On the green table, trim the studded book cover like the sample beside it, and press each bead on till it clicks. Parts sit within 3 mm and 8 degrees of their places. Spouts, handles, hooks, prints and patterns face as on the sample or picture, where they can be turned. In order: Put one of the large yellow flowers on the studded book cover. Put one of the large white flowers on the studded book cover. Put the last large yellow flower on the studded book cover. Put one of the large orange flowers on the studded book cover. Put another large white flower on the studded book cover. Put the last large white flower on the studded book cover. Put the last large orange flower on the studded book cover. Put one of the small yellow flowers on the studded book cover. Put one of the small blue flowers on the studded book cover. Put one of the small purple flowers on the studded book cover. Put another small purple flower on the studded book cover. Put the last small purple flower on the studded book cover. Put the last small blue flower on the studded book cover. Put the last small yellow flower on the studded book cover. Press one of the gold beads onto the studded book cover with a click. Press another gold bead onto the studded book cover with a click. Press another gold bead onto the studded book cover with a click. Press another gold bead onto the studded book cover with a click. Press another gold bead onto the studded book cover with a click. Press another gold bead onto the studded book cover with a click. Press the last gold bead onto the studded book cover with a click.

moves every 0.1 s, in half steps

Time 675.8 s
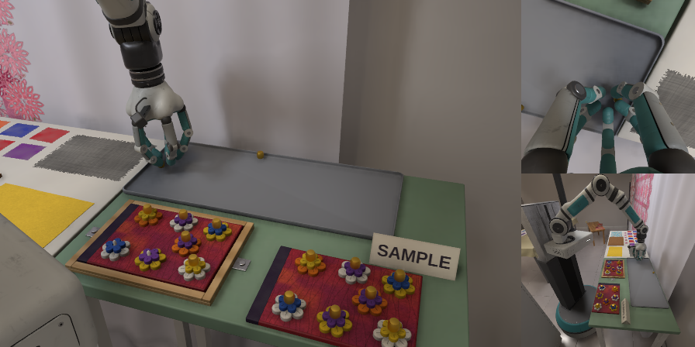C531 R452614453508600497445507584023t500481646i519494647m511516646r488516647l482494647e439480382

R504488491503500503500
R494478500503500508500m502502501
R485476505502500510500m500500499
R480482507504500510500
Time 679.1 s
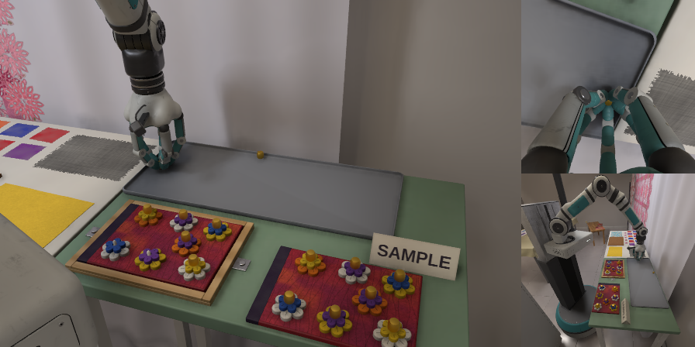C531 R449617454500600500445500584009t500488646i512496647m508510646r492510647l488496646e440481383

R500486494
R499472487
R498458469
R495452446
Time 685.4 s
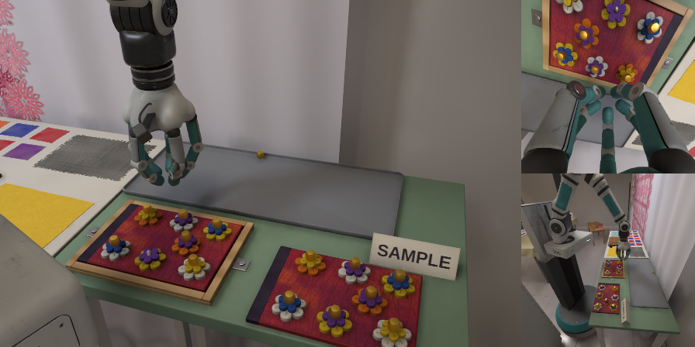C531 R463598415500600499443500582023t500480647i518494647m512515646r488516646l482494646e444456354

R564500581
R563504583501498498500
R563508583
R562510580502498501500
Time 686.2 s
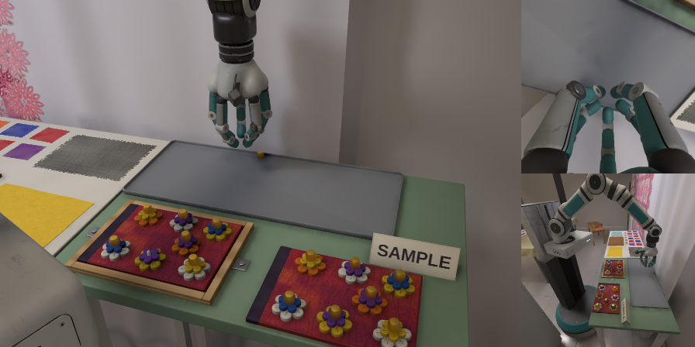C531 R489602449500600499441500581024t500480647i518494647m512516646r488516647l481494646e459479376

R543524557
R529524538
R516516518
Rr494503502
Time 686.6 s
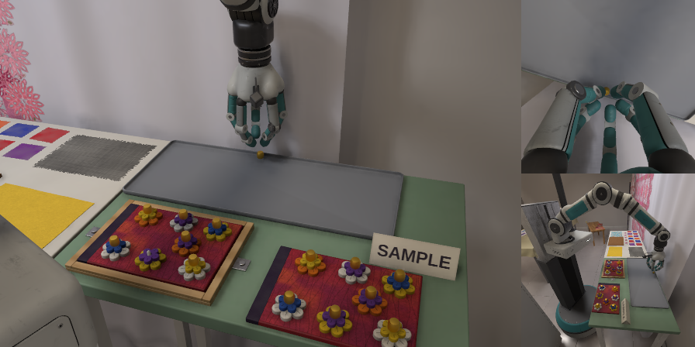C531 R497608460501600501439500579019t500480647i518494647m512516646r495513644l481494646e462490381

R507502509499502502500m500501501r491505503
Rr490506503
Rr488507504
R507504503492502503500r486508504
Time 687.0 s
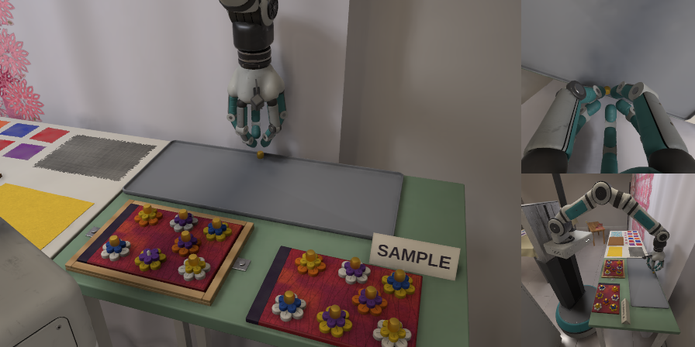C531 R497608460501600503439499579020t500480647i518494647m512517647r496512644l481494646e462489381

R510512498486504503500r485509505
R511520494482504501500r484509504
R509524495482504501500r484507504
R505522498486504503500r485506503
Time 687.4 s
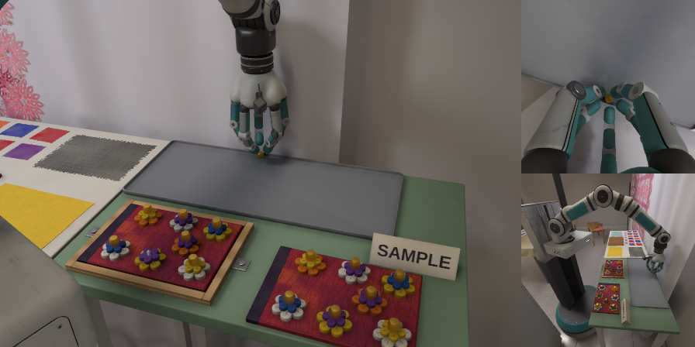C531 R498611458501600496439504579024t500480647i518494647m512517647r491516646l481494646e463493383

R503514503r486506502
R503506503
R503502503493502501500r489506502
R500500500
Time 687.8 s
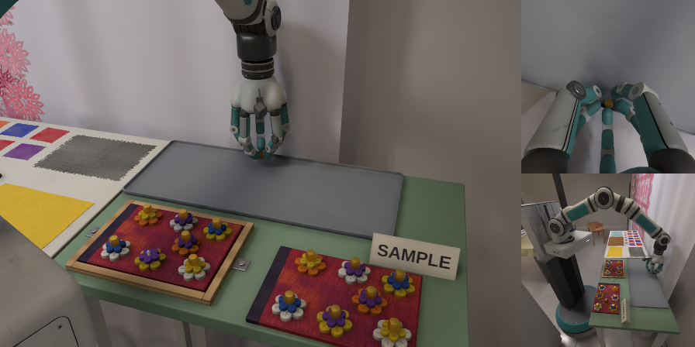C531 R498613457501600493439506579026t500480647i518494647m512517647r486517647l481494646e463495384

R499500493r491505502
R495500485
R493500480r494505502
R494496482499502502500r496503502
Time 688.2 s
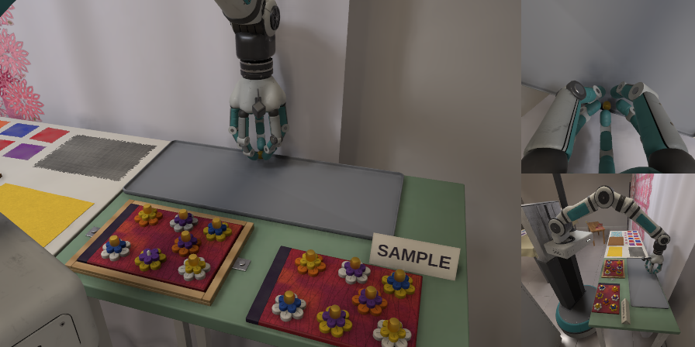C531 R497613456500600492439506579029t500480647i518494647m512517647r480519647l481494646e463493383

R497486492504502502500r499501502
R498478506508500501500r501499501
R499476517511500500500r507497499
R500486515509500499500r509496498
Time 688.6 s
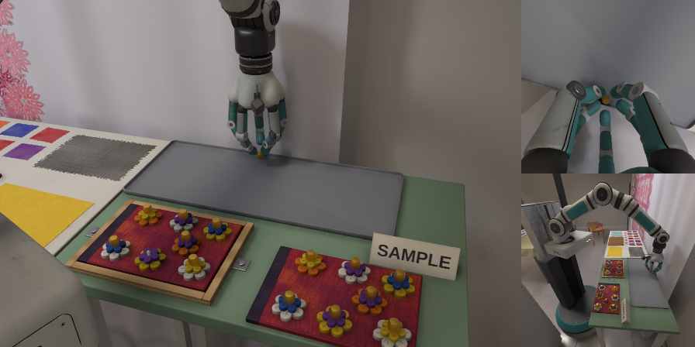C531 R497610457500600497440502580029t500480647i518494647m512517647r481519649l481494646e463490381

R500492506
Rr504498499
Rr503499499
Rr502500499
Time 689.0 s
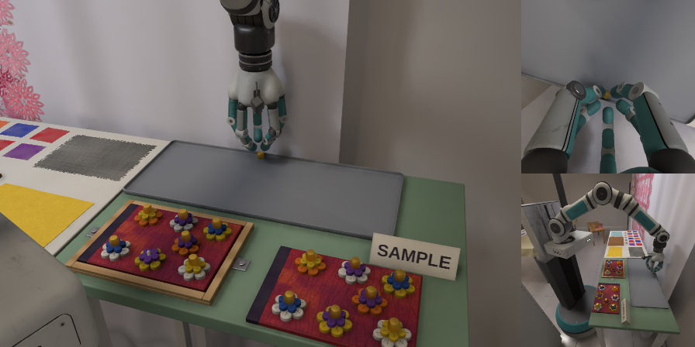C531 R497609458500600499439500580024t500480647i518494647m512517647r489516647l481494646e462489381

R500496500500492500500r500500499
R503494503500478500500r499500500
R504492506500468500500
R505494509502464501500r499501501
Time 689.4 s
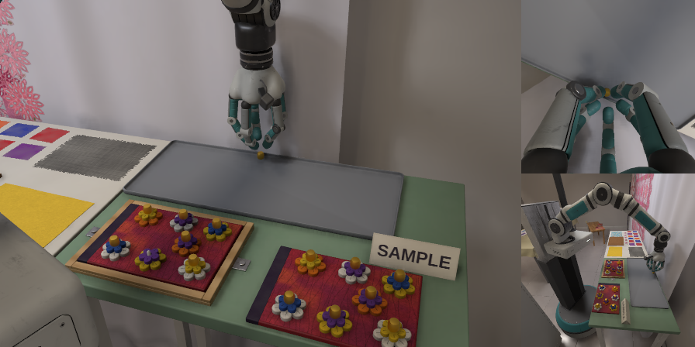C531 R498609459500600499426500568024t500480647i518494647m512517647r489515646l481494646e463490381

R503494508502470501500
R501494507
hold
hold
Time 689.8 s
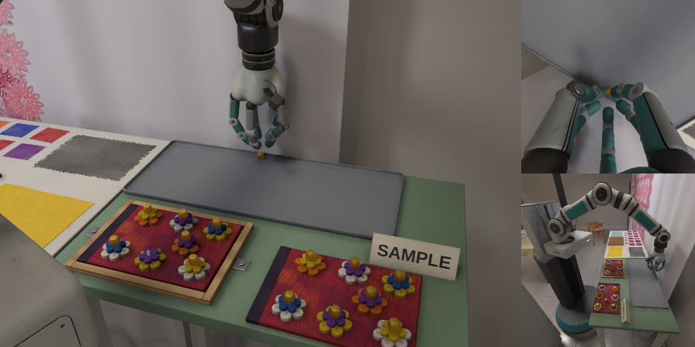C531 R498609460499600502420498561024t500480647i518494647m512517647r489516647l481494646e463490381

hold
R489502500493498501500
R480508496489498506500
R481518494488498508500
R490524494488500508500
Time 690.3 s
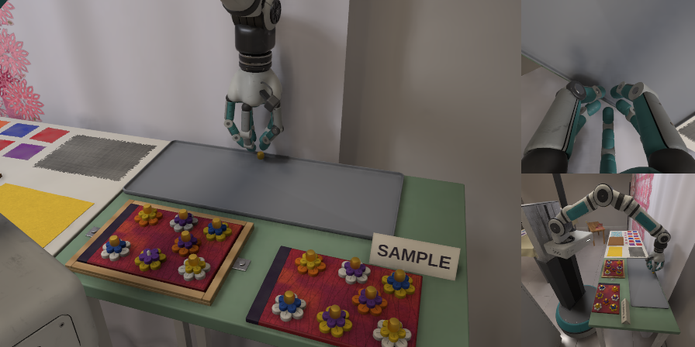C531 R495611459495600498420498560024t500480647i518494647m512517647r489516647l481494646e463492383

R495518496491500505500
R499510497
R499502497
R498500495
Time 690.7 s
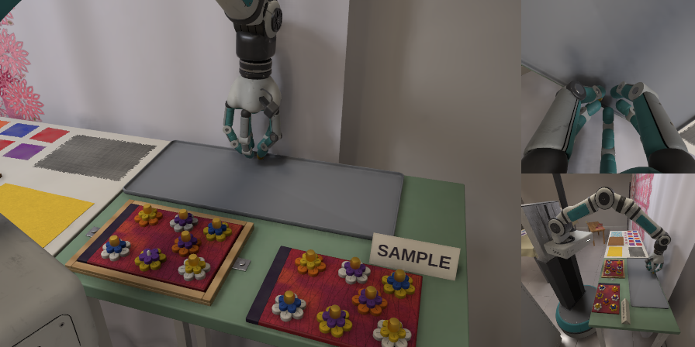C531 R494613459494600496420497560024t500480647i518494647m512517647r489516647l482494646e463495384

R498500490
R497500486l499500501
R496498483
R496496483
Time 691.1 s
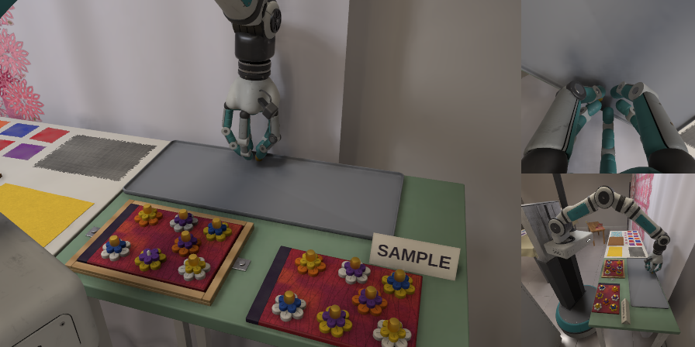C531 R494614457493600495420498560024t500480647i518494647m512517647r489516647l482494646e463493383

R499488491502500496500
R506478500505500493500l499500501
R512476507508500492500
R518482510506500492500
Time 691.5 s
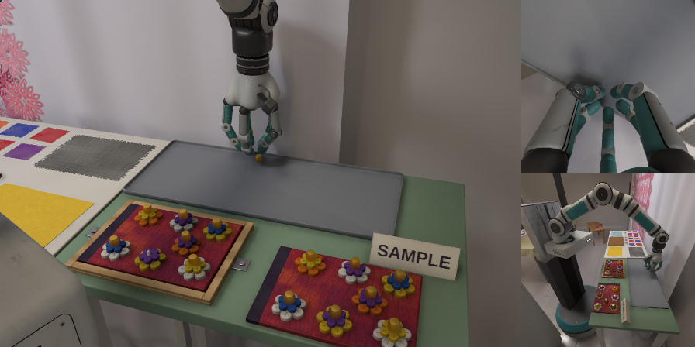C531 R495610457497600498420499560024t500480647i518494647m512517647r489516647l480494647e462490381

R512490507l500500499
R504494502
R501498498503500499500
hold
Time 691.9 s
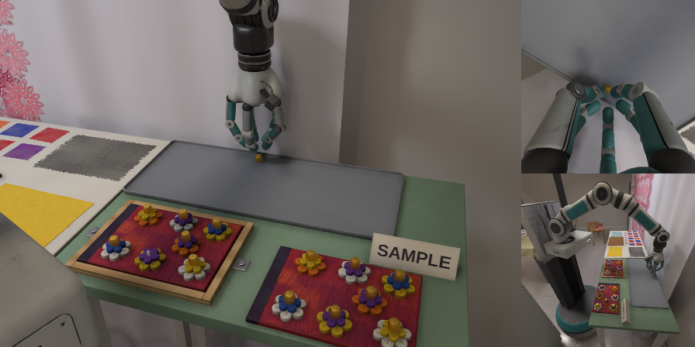C531 R497609458500600499420500560024t500480647i518494647m512517647r489516647l481494646e462489381

R500498496500500500500
hold
hold
R502506496
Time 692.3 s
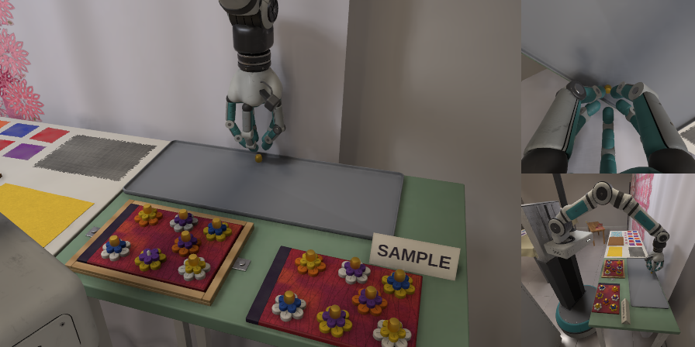C531 R497609458500600499420501560024t500480647i518494647m512517647r489516647l481494646e462489381

R502514494
R502520494
R500524494
R500522496
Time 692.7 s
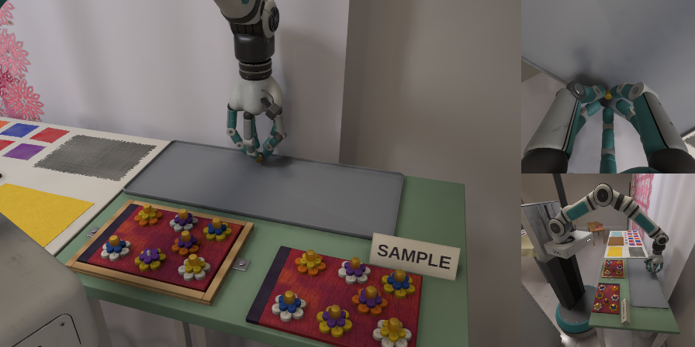C531 R497614458500600499420501560024t500480647i518494647m512517647r489516647l481494646e463491382

R501516498
R501508498
R499504497
hold
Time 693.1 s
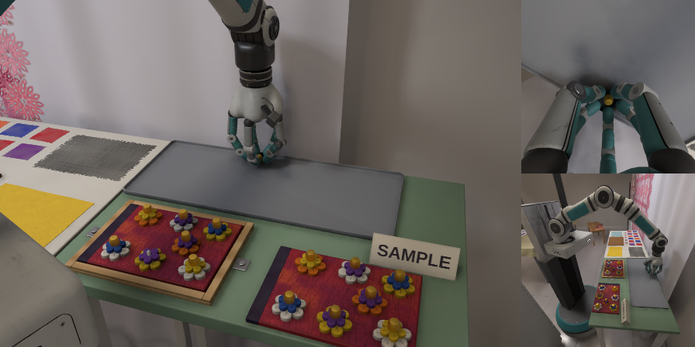C531 R497617458500600499420501560024t500480647i518494647m512517647r489516647l481494646e463493383

Rl500500501
Rt500502500i498501500m499498500r501498500
Rt500505500i495502500m497495500r503496500l504501501
Rt500505500l505502500
Rt500505500i495502500m496495500r503496500l505502500
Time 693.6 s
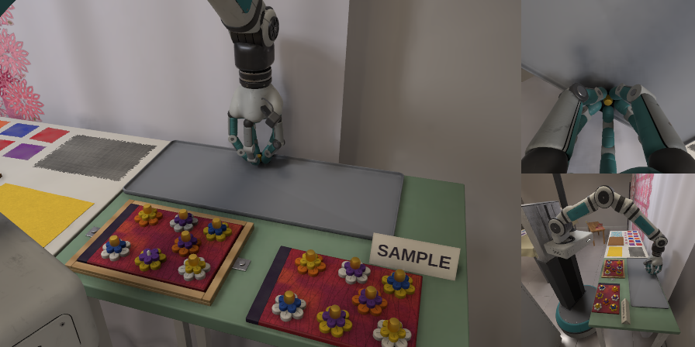C531 R497617458500600499420501560017t500484647i515495647m510513647r490513647l483495647e463493383

Rt500505500i495502500m496495500r503495500l506502500
Rt500505500i495501500m496495500r503496500l505502500
Rt500501499i498500499m498498499r501498499l502501499
Rt500504497i494502496m496494495r504495496l506502496
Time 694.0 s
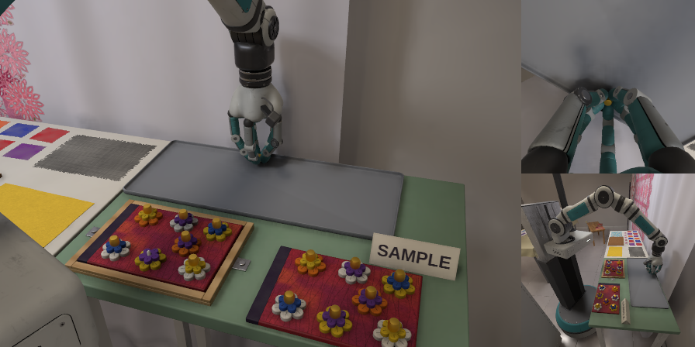C531 R497617458500600499420501560011t500487648i513496648m508511649r492511648l487496648e463493383

Rt500507495i489503493m493490492r507491493l511503493
Rt500510495i487504492m492488492r508489492l513504492
Rt500509495m492489492
hold
hold
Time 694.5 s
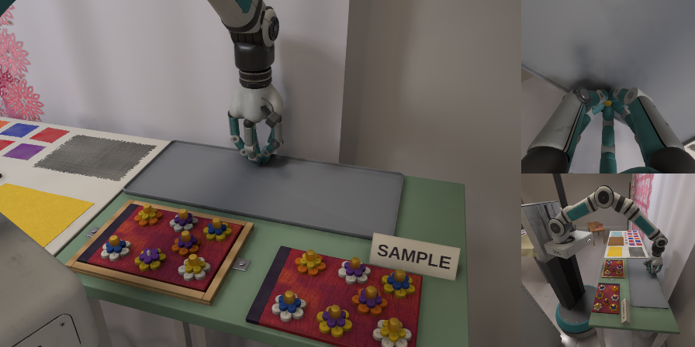C531 R497617458500600499420501560009t500487646i512496647m507510647r493510647l488496647e463493383

R499484493i488504493
R495470485
R483456463
R469452439
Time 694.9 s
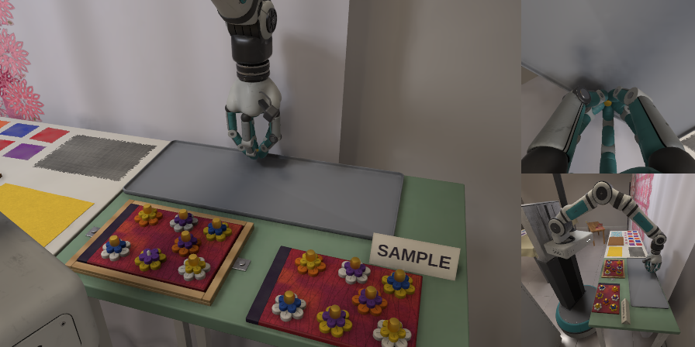C531 R495612454500600499420501560009t500487646i512496647m507510647r493510647l488496647e462487380

R458458419
R452470408
R450478403
R450484401
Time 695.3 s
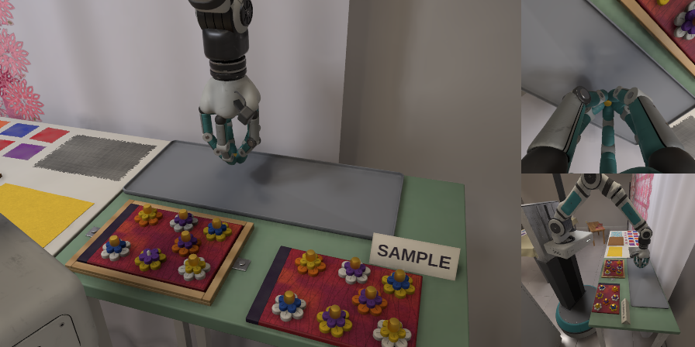C531 R485605435500600500420500560009t500487646i512496647m507510647r493510647l488496647e456470369

R449488400
R449492400
R449496400
R449498400
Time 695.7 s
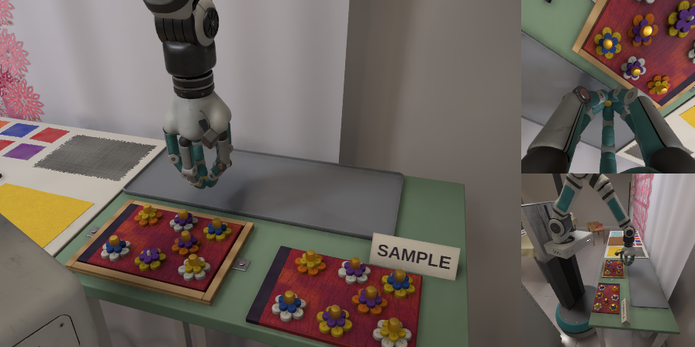C531 R473603413500600500420500560009t500487646i512496646m507510647r493510647l488496647e450459357

R449502400
R450504401
R453508405
R457512412
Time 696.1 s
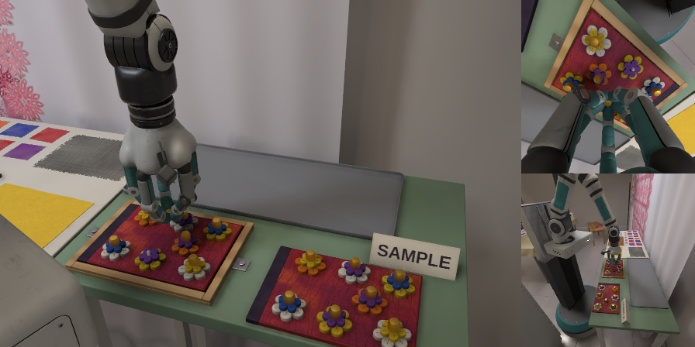C531 R462604392500600500420500560009t500487646i512496646m507510647r493510647l488496647e445452347

R467514434
R478512458
R491508479
R499502493
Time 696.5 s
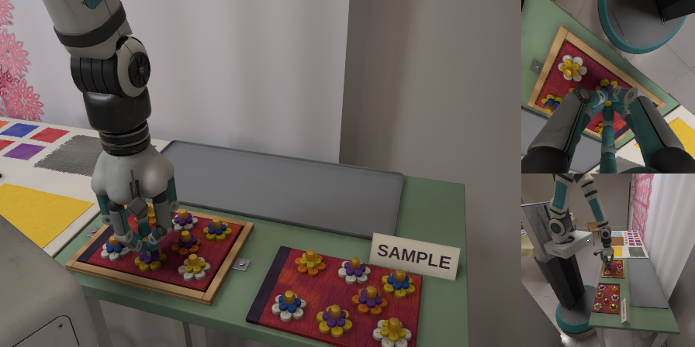C531 R457607382500600499420501560009t500487646i512496646m507510647r493510647l488496647e443451345

hold
hold
R501506498t500513492i482506488m490485488r510484488l518507488
R498512499t500515490i479507485m487482485r512481485l521508485
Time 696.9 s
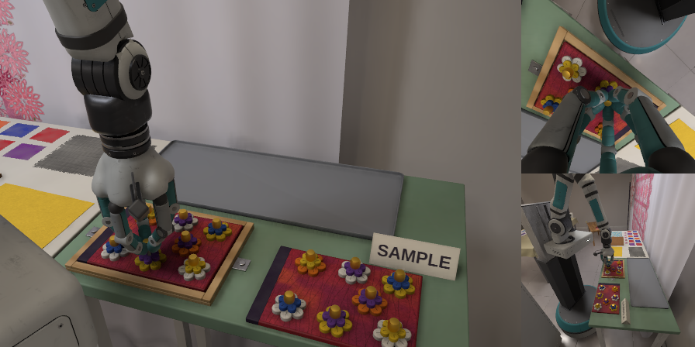C531 R457608382500600499420501560008t500488646i511497646m507509646r493510646l488496646e444451346

R498510499m487481485
R501506498t500515491l521508485
R501506498
R501508498
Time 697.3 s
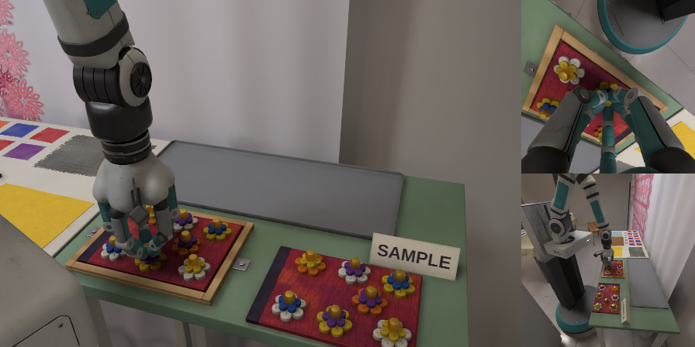C531 R457610382500600499420501560008t500488646i511497646m507509646r493510646l488496646e444452348

hold
hold
hold
R501502498
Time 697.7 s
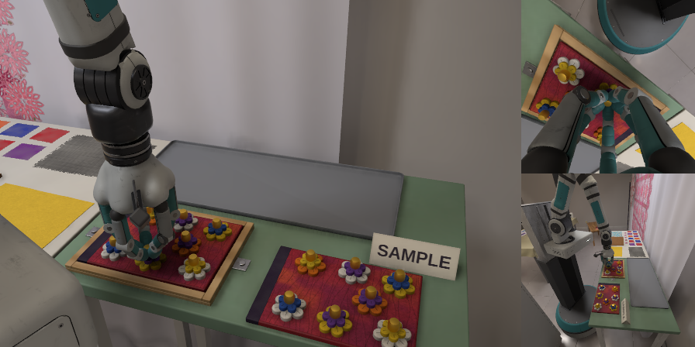C531 R457611382500600499420501560008t500488646i511497646m507509646r493510646l488496646e445453349

R501506498
R501510498
R501514498
R501516498
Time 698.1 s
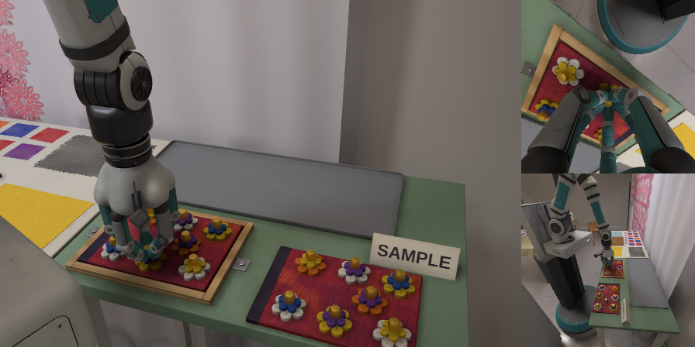C531 R457611382500600499420501560008t500488646i511497646m507509646r493509646l488496646e445453350

R501520498m486482485r513482486l521507486
hold
hold
R501510498
R499502497t500512494i483505490m490486490r510486490l516505490
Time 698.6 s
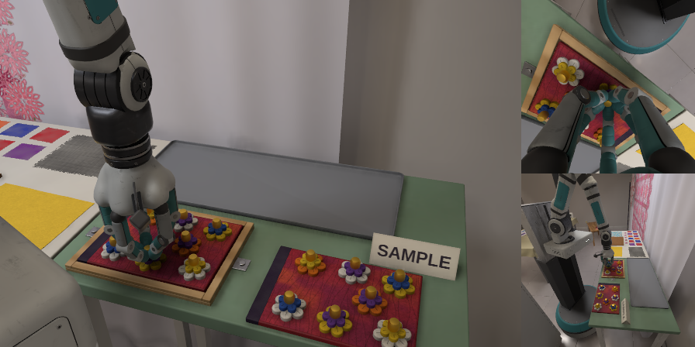C531 R457611382500600499420501560008t500488646i511496646m507509646r493510646l488496646e445453350

R499500497t500504498i494502497m496495497r503495497l506502497
Rt500500499i501500500m500500499r500500499l500501500
Rm500500499r500501500l499500500
R501502498t500500499m500500499r500501499
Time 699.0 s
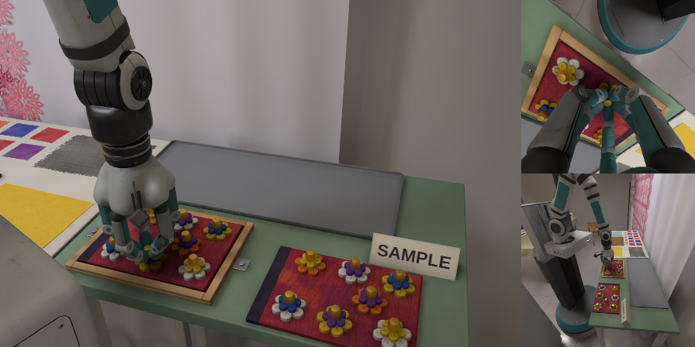C531 R457611382500600499420501560011t500486646i513496647m508510646r492511646l487495647e445453349

Rt500499500i500500499m500501500r500501500
Rt500498500i502500500m501501500r499501500l498500500
Rm501501500r499501500l498500500
R501498498i501500500l498500500
R501484498m501501500l498500500
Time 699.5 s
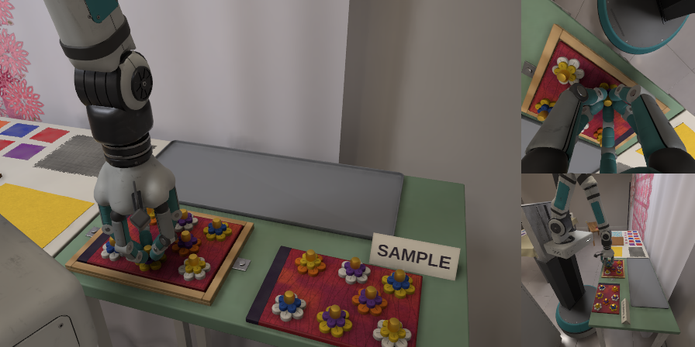C531 R457611383500600499420501560014t500484646i515496646m509511646r492512646l485495646e445453349

R502466501t500499500i502499500m502503500r499501500l498499500
R504444510t500495500i505498500m503506500r496505500l495498500
R510428524t500492500i509497500m505508500r494508500l492497500
R515424541t500489501i511496501m507509501r493510501l489497501
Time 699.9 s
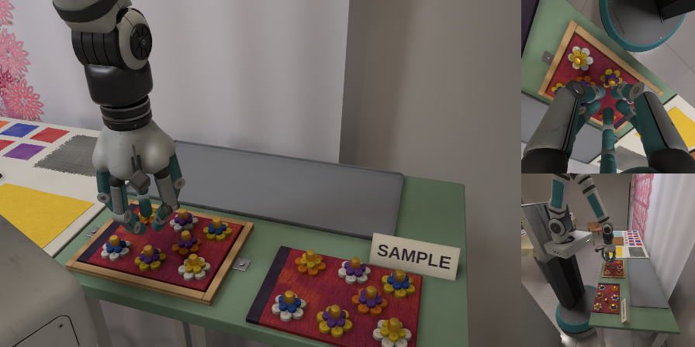C531 R458598387500600499420501560027t500478646i520494646m512517646r488517645l480493646e441448339

R522428555t500490500i510496500m506509500r493509501l490497500
R525438565
R524452562t500497500i504499500m502503500l496499500
R520468550
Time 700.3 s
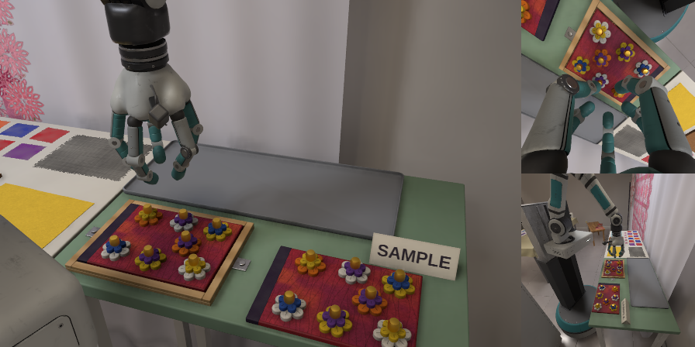C531 R463586400500600499420501560044t500470646i528491646m517524646r482524646l472491646e440447336

R514480534
R506490516
R503496503
hold
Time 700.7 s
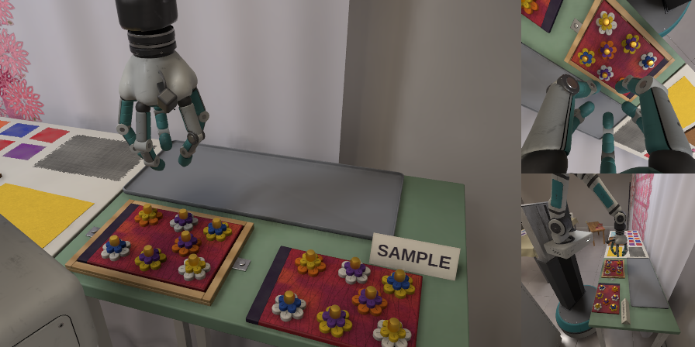C531 R465584404500600499420501560045t500470647i529491646m518524646r482525646l471491646e441448338

hold
hold
hold
hold
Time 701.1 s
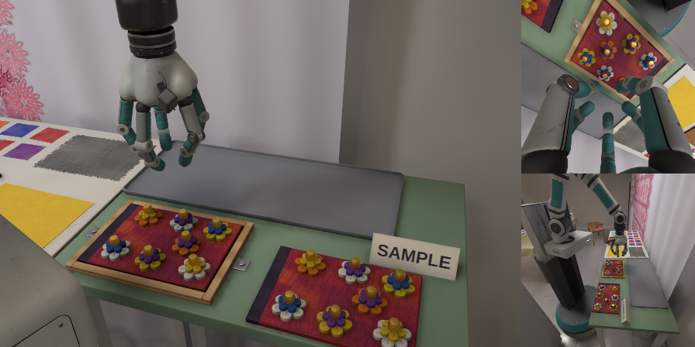C531 R465584404500600499420501560045t500470647i529491646m518524646r482525646l471491646e441448338

hold
hold
hold
hold
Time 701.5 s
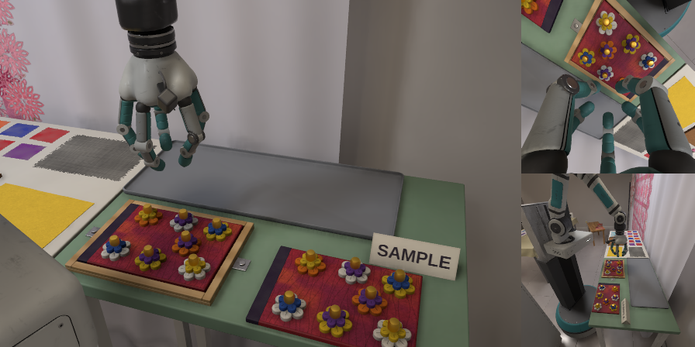C531 R465584404500600499420501560045t500470647i529491646m518524646r482525646l471491646e441448338

done
